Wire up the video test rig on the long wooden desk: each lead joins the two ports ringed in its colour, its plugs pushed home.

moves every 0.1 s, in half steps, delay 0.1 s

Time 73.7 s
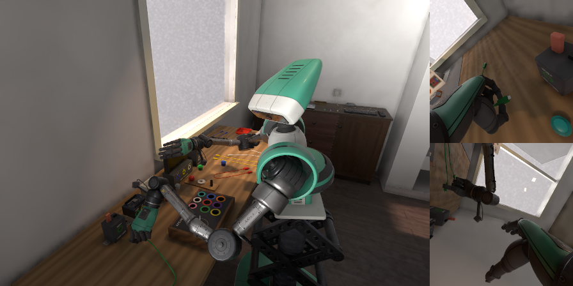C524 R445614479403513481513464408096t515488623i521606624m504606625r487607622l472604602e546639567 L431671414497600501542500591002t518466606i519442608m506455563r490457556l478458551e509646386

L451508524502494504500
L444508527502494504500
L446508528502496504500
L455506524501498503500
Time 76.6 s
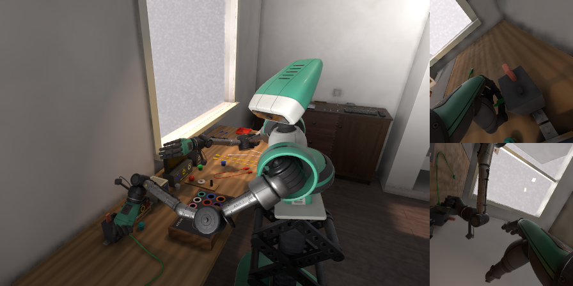C524 R445613479403513481513464408096t515488623i521606624m504606625r487607622l472604602e546639567 L411674424494600503537499593001t516465606i519442608m506455563r490457556l478458551e497638405

hold
L490496508
L489494510
L489494510
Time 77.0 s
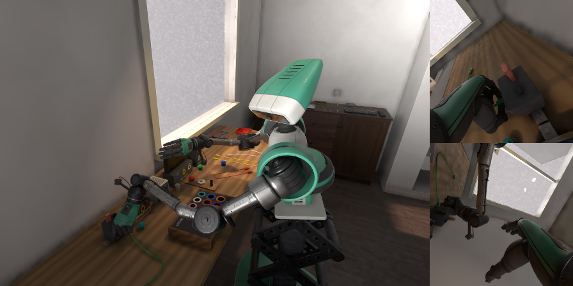C524 R445613479403512481513464408096t515488623i521606624m504606625r487607622l472604602e546639567 L410674425494600503537499593001t516465606i519442608m506455563r490457556l478458551e497638406

L490494508
L490494508
hold
hold
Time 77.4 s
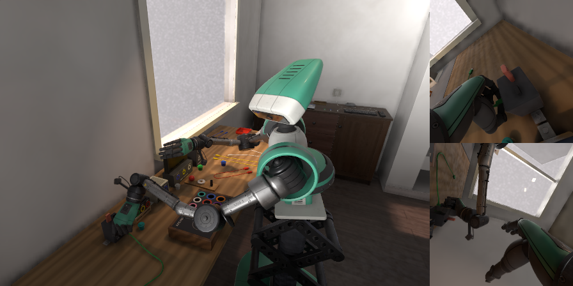C524 R445613479403512481513464408096t515488623i521606624m504606625r487607622l472604602e546639567 L410674425494600503537499593001t515465607i518442608m506455563r490457556l478458551e497638406

L489494510
L487494511
L486494512t506477484
L487496511
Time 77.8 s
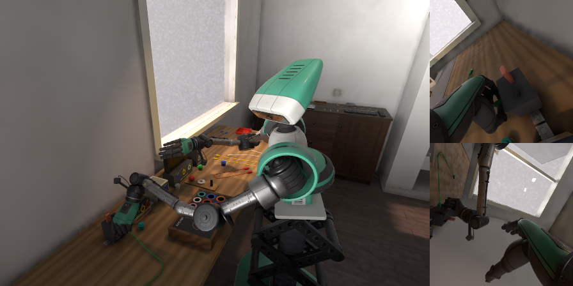C524 R445613479403512481513464408096t515488623i521606624m504606625r487607622l472604602e546639567 L409674425494600503537500593000t514464606i518442608m506455563r490457556l478458551e496637407

hold
hold
hold
L495496504t507482489i504520487m500499500
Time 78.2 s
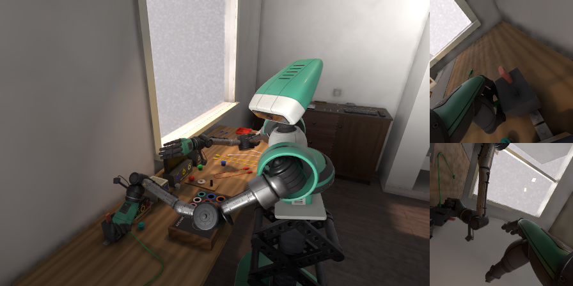C524 R445613479403512481513464408096t515488623i521606624m504606625r487607622l472604602e546639567 L409674426494600503537500593000t513464606i518442608m506455563r490457556l478458551e496637408

L499498502t506486492i503516490m500499499r500499499
L504500498t506491495i502512493
L508500495t505494497i501509495
L510500495t504495498i501507496
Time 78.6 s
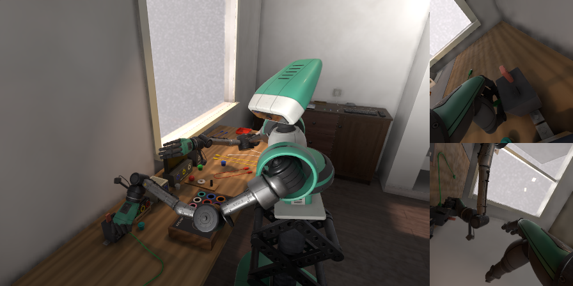C524 R445614479403513481513464408096t515488623i521606624m504606625r487607622l472604602e546639567 L409674425493600503538500593001t515464606i518442608m506454562r490456555l478458551e497638406

L511500493t503496498i501506497m500500501
Lt502496498i501505497
Lt502497499i501504498r500501501
Lt501497499m500501501l501501501
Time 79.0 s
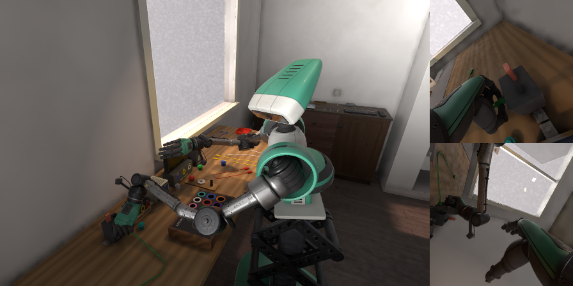C524 R445614479403513481513464408096t515488623i521606624m504606625r487607622l472604602e546639567 L411674424494600503538499593002t517466606i518442608m506454563r490456555l478458551e498639404

Li501504498m500501502r500501502
Lt501495498i501505497m500501503r500501502l501501502
L500498500500504500500t502487494i502512493r500501502l500501502
L500498500500510500500t503479488i504519487
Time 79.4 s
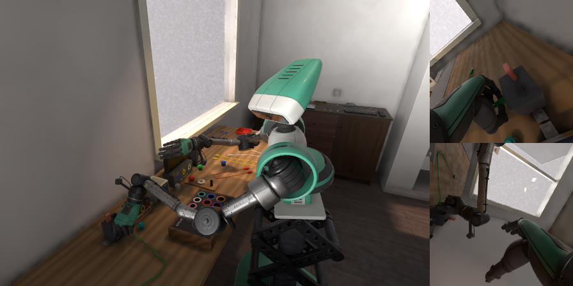C524 R445614479403513481513464408096t515488623i521606624m504606625r487607622l472604602e546639567 L411674424494600503539499592001t517466606i518443608m506456565r490458558l479459553e498639404

L498500499500512500500t504477485i505522484m500500499r499499499l500499500
L496500500500508500500t504477485l500499499
L492498502500504500500m500499498r500499498l500499498
L490498505
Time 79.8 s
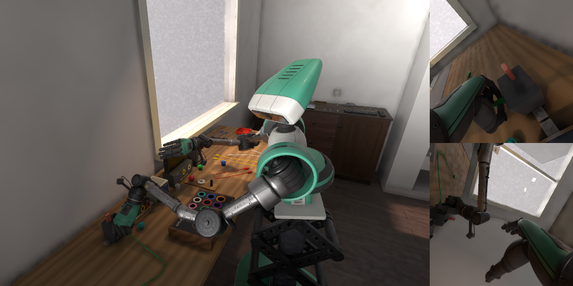C524 R445614479403513481513464408096t515488623i521606624m504606625r487607622l472604602e546639567 L410674424494600504544499590000t515464605i519443608m506456565r490457557l478459552e498639403

L491498507
L493496508
hold
hold
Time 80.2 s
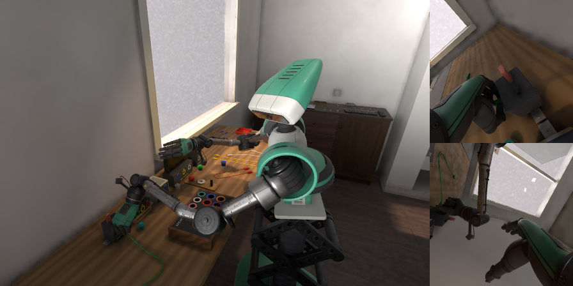C524 R445613479403513481513464408096t515488623i521606624m504606625r487607622l472604602e546639567 L409674425495600503544499590000t513463605i519443608m506455563r490457556l478458551e497638404

L495498509
L496498511
L496498514
L496498514
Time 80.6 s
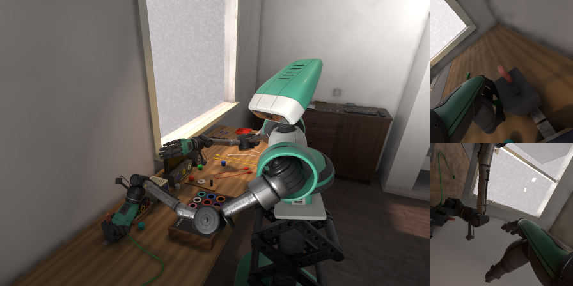C524 R445613479403513481513464408096t515488623i521606624m504606625r487607622l472604602e546639567 L409674425494600503544499590000t513463605i519443608m506455563r490457556l478458551e497638405

Lt508480488i505522484m500500499
hold
hold
L494498513500494500500
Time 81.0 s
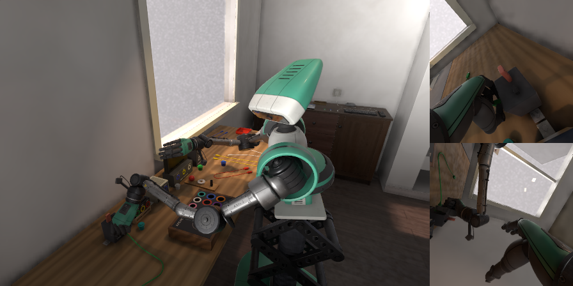C524 R445613479403513481513464408096t515488623i521606624m504606625r487607622l472604602e546639567 L409674425494600503544499590000t513463605i518443608m506455563r490457556l478458551e497638405

L494498513500488500500
L492498514499484502500
L492498514499484502500
L493498512500490500500
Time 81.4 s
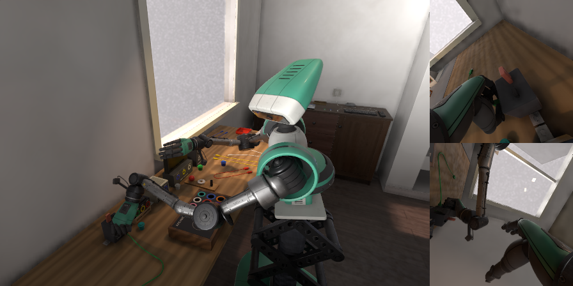C524 R445613479403512481513464408096t515488623i521606624m504606625r487607622l472604602e546639567 L409674425494600502534500594000t511462604i518443608m506455563r490457556l478458551e496637408

L493498512
hold
hold
L494498510t506489495i503513493
L496498507500504500500t501500500i500501500
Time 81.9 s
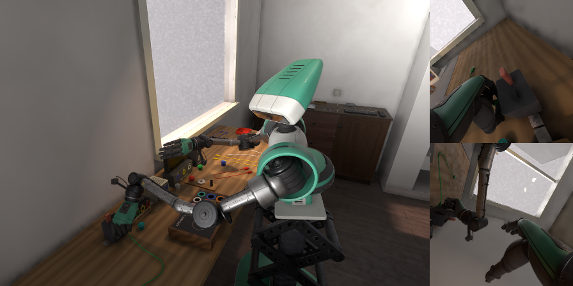C524 R445613479403513481513464408096t515488623i521606624m504606625r487607622l472604602e546639567 L409674425494600502531500595000t511462604i518443608m506455563r490457556l478458551e496636410

L498498503499506497500t500501500i500499500
L500500500t500502499e498494492
L501500498498502499500t501502500i500500499
L504500498498502499500t501503501i500499499
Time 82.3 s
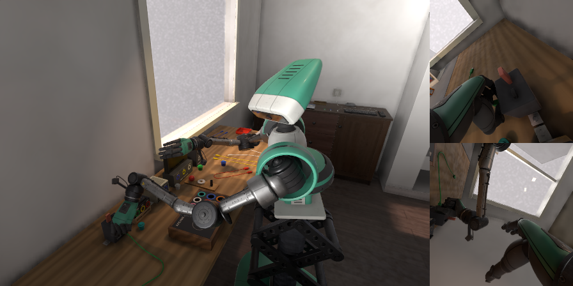C524 R445614480403513481513464408096t515488623i521606624m504606625r487607622l472604602e546639567 L409674425495600502534500594002t510465604i518440609m506455563r490457556l478458551e495636408

Lt501504500i500497499
L504500498
Lt502501500i500497500m500501503r500501502l500501502
Lt504500501i500499500m500502507r500503504l501502503
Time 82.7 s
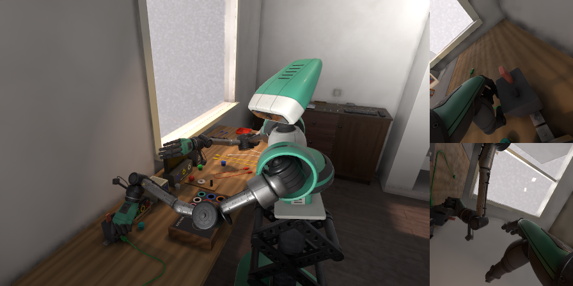C524 R445614479403513481513464408096t515488623i521606624m504606625r487607622l472604602e546639567 L409674425495600502535500594007t511469605i518438608m506455563r490457556l478458551e496636407

Lt505500501m500502507r500502506l501502505
Lt504501501m500500507r500500504l500500504
L501498498t502503501i499498500m500500505r500500502l500500502
L510498495r500500502l500500502
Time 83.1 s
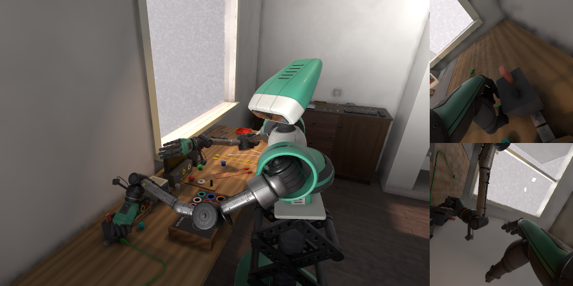C524 R445614479403513481513464408096t515488623i521606624m504606625r487607622l472604602e546639567 L409674425495600502534500594007t516469606i518437608m506457571r490459562l478460556e496636407

L521500489500502500500m500500502
L530498478501506498500i500499500r500500502l500500502
L535494469499510497500r500500502
L530492469499512497500t501500500
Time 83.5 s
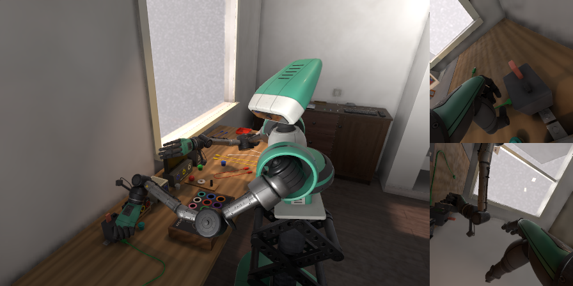C524 R445614479403513481513464408096t515488623i521606624m504606625r487607622l472604602e546639567 L414674421496600502537500593011t517471607i517434608m506457574r490460564l478460558e498639402

L521494477499510497500l501500501
L511496490r500500501l501501501
L504498498
hold
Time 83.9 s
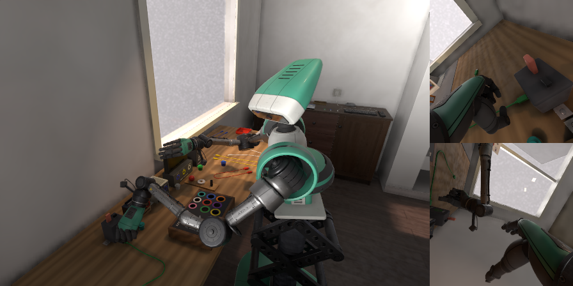C524 R445614479403513481513464408096t515488623i521606624m504606625r487607622l472604602e546639567 L418673417497600502542500591011t518471606i517434608m506457574r490460566l479461560e502642395

hold
L492510502500498500500
L483522506500496500500
L480532509500496500500
L481538508500496500500
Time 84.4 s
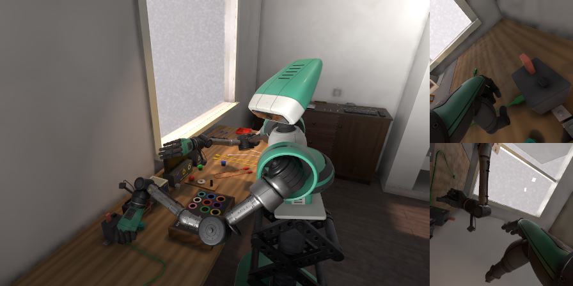C524 R445614479403513481513464408096t515488623i521606624m504606625r487607622l472604602e546639567 L416675418498600501541500591011t518471607i517434608m506457574r490460566l479461560e501642397

L490538505
L497532501
L501522498
L503512499
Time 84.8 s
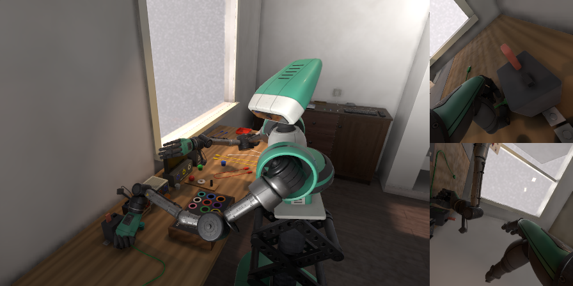C524 R445614479403513481513464408096t515488623i521606624m504606625r487607622l472604602e546639567 L414683419498600501540500592011t518471606i517434608m506457574r490460566l479461560e501642401

hold
L500504500
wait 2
L501504503500500500500t500497500i500502501
Lt500495500i500504501
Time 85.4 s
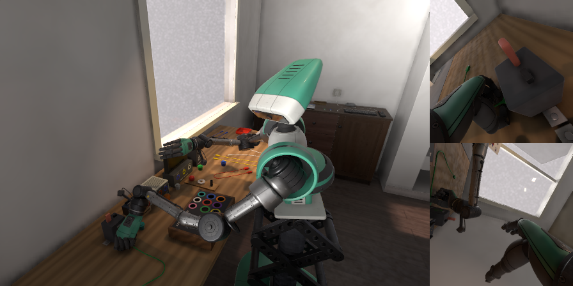C524 R445614479403513481513464408096t515488623i521606624m504606625r487607622l472604602e546639567 L414684419497600501539500592010t518471606i518434607m506457574r490460566l479461560e501643401

hold
Li501505500
Li501505500
Lt500499500
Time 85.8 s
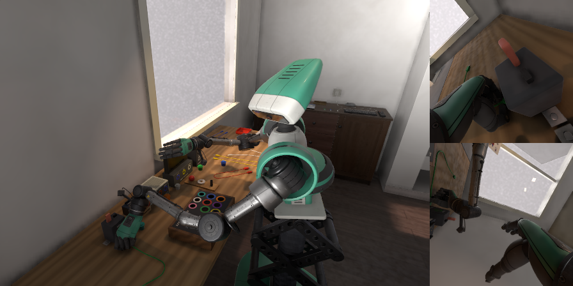C524 R445614479403513481513464408096t515488623i521606624m504606625r487607622l472604602e546639567 L414684419497600501539500592004t518467606i518438607m506457574r490460566l479461560e501643401

Lt500498500i500504501
Lt500497500i500504501
Li500504501
Lt500497500i500505500
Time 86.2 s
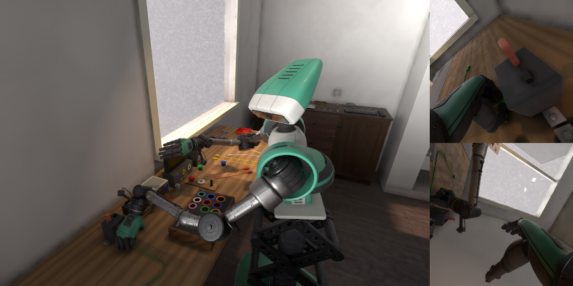C524 R445614479403513481513464408096t515488623i521606624m504606625r487607622l472604602e546639567 L414684419497600501539500592000t518464606i519443608m506457574r490460566l479461560e501643401

Lt500497500
L502502501t500502500i500501500
L504496500t501498498i501503498m500500499r500500499l500500499
L507486500t501494497i501507497m500500497r500500497l500500497
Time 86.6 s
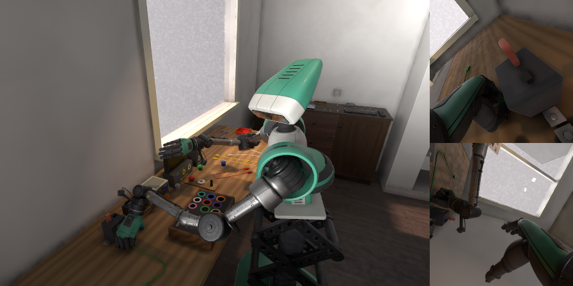C524 R445614479403513481513464408096t515488623i521606624m504606625r487607622l472604602e546639567 L414684419497600501539500592000t517463607i519445608m506457574r490460566l479461560e501643401

L509474501500498500500t501492496i502508496m500500497l501500497
L515468502500496500500t500494497i501506497m500500497r500500497
L521462503500494500500i500505498m500500497r500500497l501499497
L523462504500494500500t500495498i500505498m500500497e500496488
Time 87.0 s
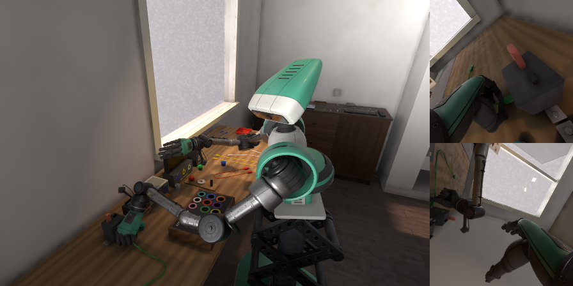C524 R445613479403513481513464408096t515488623i521606624m504606625r487607622l472604602e546639567 L417679419497600501538500593000t518463606i519447607m506457570r490460563l479461557e501643399

L517470503500496500500i501505497m500500497r500500497l500500498
L512478500500496500500t501493497i502506497m500500497r500500497l500500498
L506488501m500500497l500500498
Li501507496m500500497r499499497l500499498
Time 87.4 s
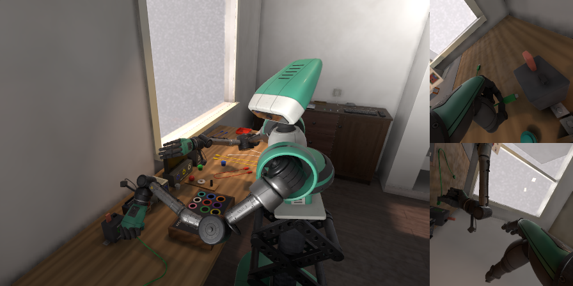C524 R445614479403513481513464408096t515488623i521606624m504606625r487607622l472604602e546639567 L420673420496600501535500594000t518463606i519447608m506457567r491460560l479461554e501642398

Lm500499498
hold
Lm500499499r500499499l500499499
hold
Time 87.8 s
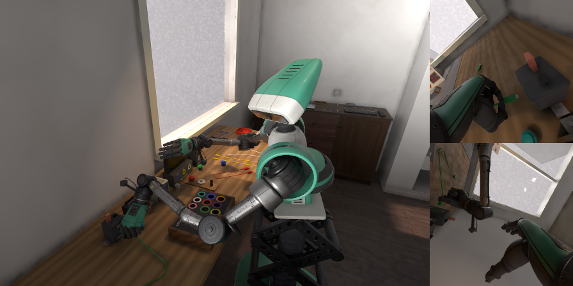C524 R445614479403513481513464408096t515488623i521606624m504606625r487607622l472604602e546639567 L420673420497600501534500594000t517462606i520447608m506456564r490459557l479460552e501642398

L499502502502498504500
L496504502503494507500m500499499r500498499
L492504502505490510500
L489504503505490510500
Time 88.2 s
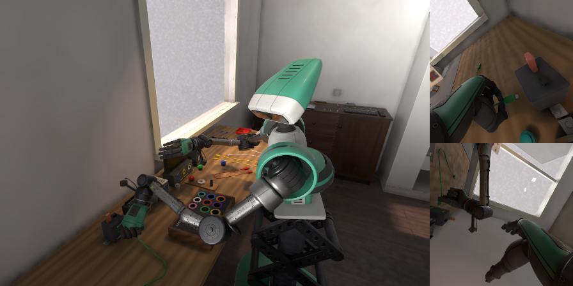C524 R445614479403513481513464408096t515488623i521606624m504606625r487607622l472604602e546639567 L419673421493600503532500595000t517462606i519447608m506455563r490457556l478459551e502643398

L488504504503492507500
L490502505501496505500
L492500505
L495500504
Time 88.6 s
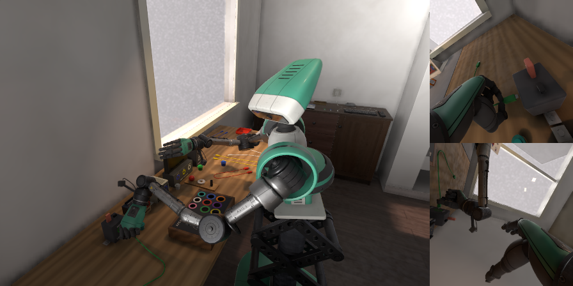C524 R445614479403513481513464408096t515488623i521606624m504606625r487607622l472604602e546639567 L416674422488599505527499596000t517462606i519447608m506455562r490457556l478459551e501643400

hold
hold
hold
L499498497507500497500
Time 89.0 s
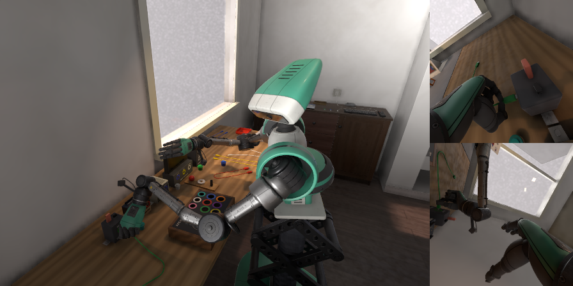C524 R445614479403513481513464408096t515488623i521606624m504606625r487607622l472604602e546639567 L416674422488599505527499596000t517462606i519447608m506455562r490457556l478459551e501643401

L498496496510500495500
L497496498513500494500
L496498500511502493500
L493500503507502497500
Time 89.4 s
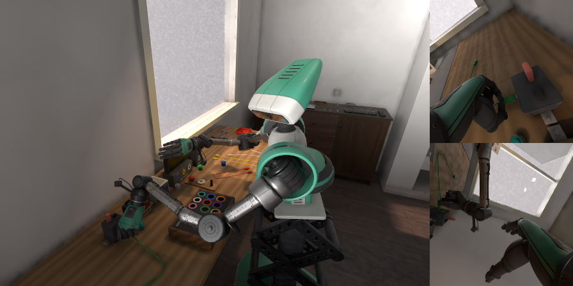C524 R445614479403513481513464408096t515488623i521606624m504606625r487607622l472604602e546639567 L415674422492599512527490596000t517462606i519447608m506455562r490457556l478459551e501642400

L492498505503500499500
L491498507
L490498505t502492496l500499500
Li501508496
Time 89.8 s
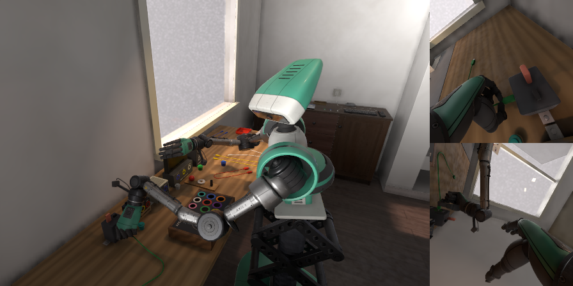C524 R445613479403512481513464408096t515488623i521606624m504606625r487607622l472604602e546639567 L415674422493599514527488596000t516462606i519447608m506455562r490457556l478459551e500641401

hold
hold
L501500503i502508495
L507500500
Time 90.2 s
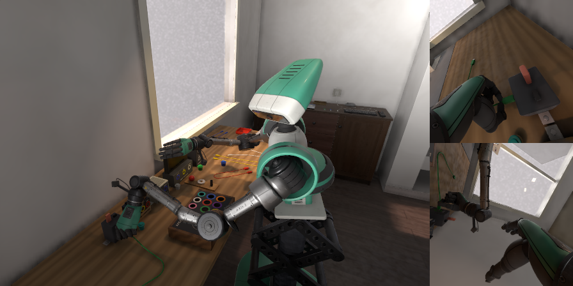C524 R445613479403513481513464408096t515488623i521606624m504606625r487607622l472604602e546639567 L415674422493599514527488595000t516462606i519447608m506455562r490457556l478458551e500641401

L505502499
hold
L499498502t501494497i499506497
L495498504
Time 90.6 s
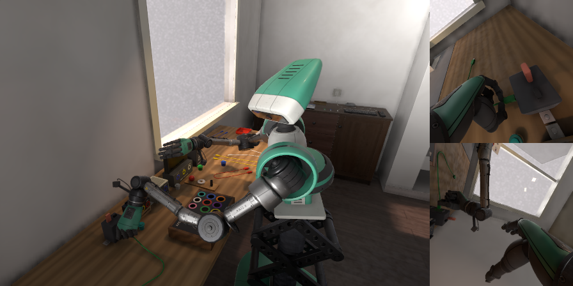C524 R445614479403513481513464408096t515488623i521606624m504606625r487607622l472604602e546639567 L415674422493599514527488595000t517462606i521447608m506455562r490457556l478458551e500642401

L492500505
L490500505i501507496
Lt502493496i501508495
Lt503492496
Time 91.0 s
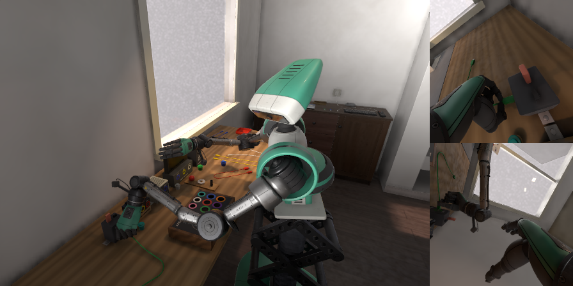C524 R445613479403513481513464408096t515488623i521606624m504606625r487607622l472604602e546639567 L414674422493599514527488596000t515462606i519447608m506455562r490457556l478458551e500641402

hold
hold
L491498507t504486492i503514491m500501501r500501501l501501501
L490498508t505479486i505520485m500501502
L487498511t506477483i505522482m500500501
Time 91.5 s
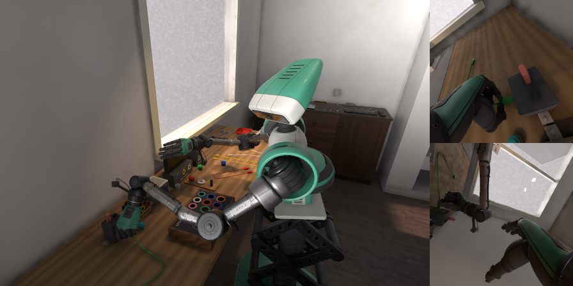C524 R445613479403513481513464408096t515488623i521606624m504606625r487607622l472604602e546639567 L414674422493599514527488596000t515461606i519447608m506455563r490457556l478458551e499641402

L486498512t506478485i505521484
Lt506481487i504519486
Lt506483489i504518488
Lt506485490i504516489m500500501r500500501
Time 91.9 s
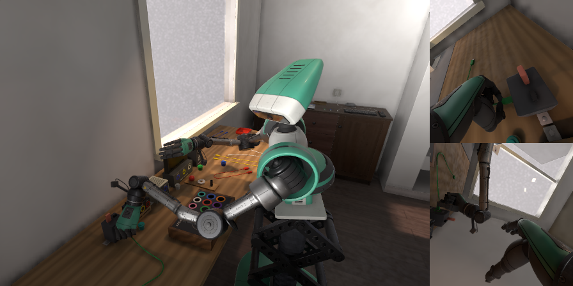C524 R445613479403512481513464408096t515488623i521606624m504606625r487607622l472604602e546639567 L414674423493599514527488596000t514460606i519447608m506455563r490458557l479459552e499640403

Lt505488493i503514492m500501502l500500501
Lt505491495i502511494m500501503r500501502l500501502
L486496512t505494497i502508496m500501503r500501502
L484496516t504495497i501507496m500500503r500501503l501501502
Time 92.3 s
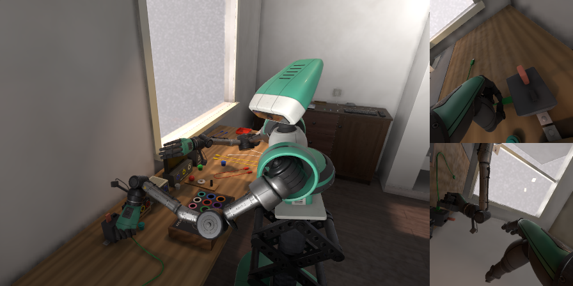C524 R445613479403512481513464408096t515488623i521606624m504606625r487607622l472604602e546639567 L414674423493599514527488596000t514460607i519446609m506456565r490458558l478459553e499640403

L482496517t504494496i501508495l501500502
L481494519i501509495m500500502
Lt505493496i502510495
Li501511494
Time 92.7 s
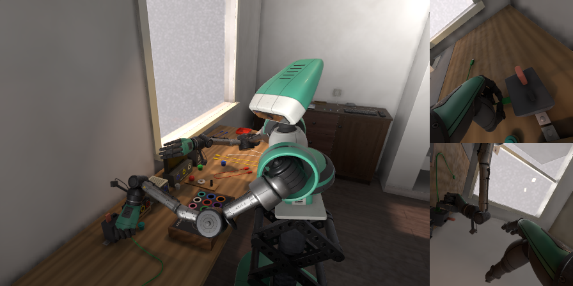C524 R446613479403512481513464408096t515488623i521606624m504606625r487607622l472604602e546639567 L413674423493599514526488596000t514460607i520445609m506456568r490459561l479460555e498640404

Lt504492495
Lt504491495i500512493
hold
L481496516t505490494i502513492m500500499
